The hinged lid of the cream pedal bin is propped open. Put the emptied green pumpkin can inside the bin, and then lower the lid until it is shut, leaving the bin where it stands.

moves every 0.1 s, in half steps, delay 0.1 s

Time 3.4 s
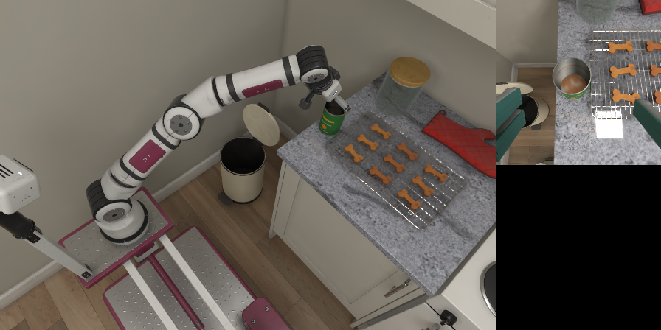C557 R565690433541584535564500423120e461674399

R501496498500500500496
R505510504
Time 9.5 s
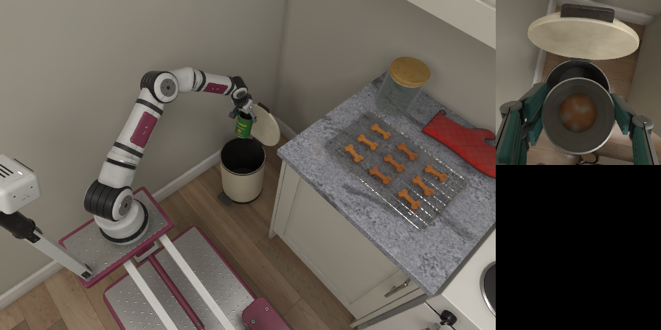C557 R502806514517596522580500440074e431702455

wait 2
R499492497
R499490497
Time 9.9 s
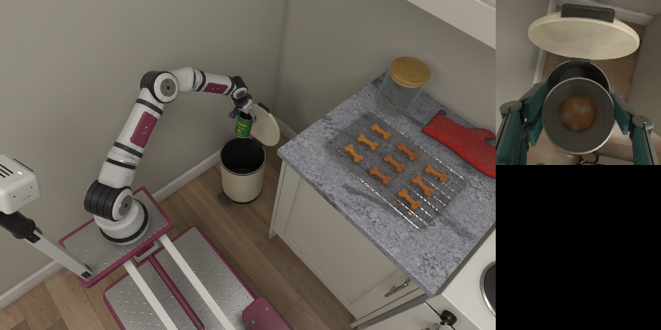C557 R502806514517596522580500440074e431702455

hold
hold
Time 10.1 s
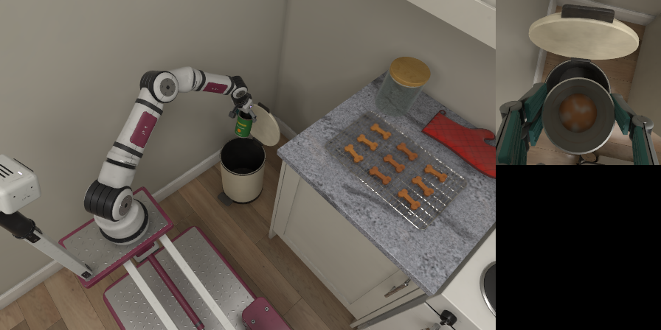C557 R502805514517596522580500440074e431702455

hold
R501500498
R499508497e506510496
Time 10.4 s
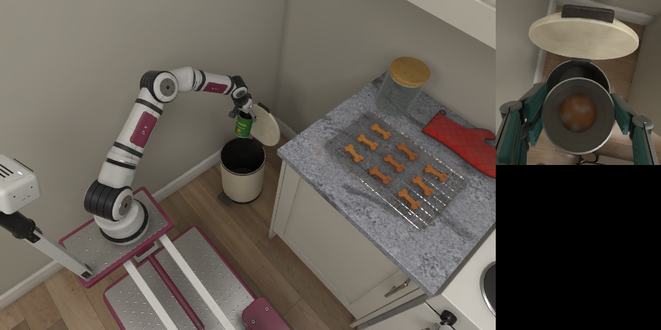C557 R502805514517596522580500440074e431702455

R498520499e509518495
R498532499e509528495
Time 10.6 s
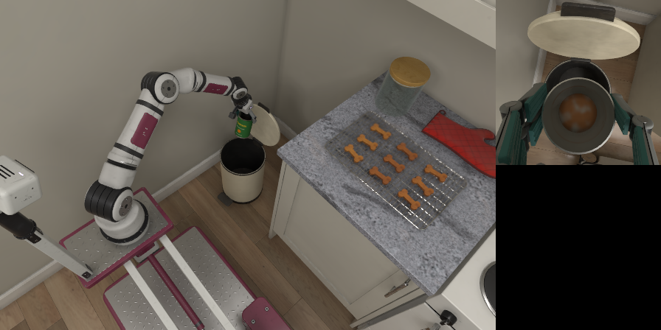C557 R502808514517596522580500440074e431703455

R501540498e510538497
R502550496e510546497
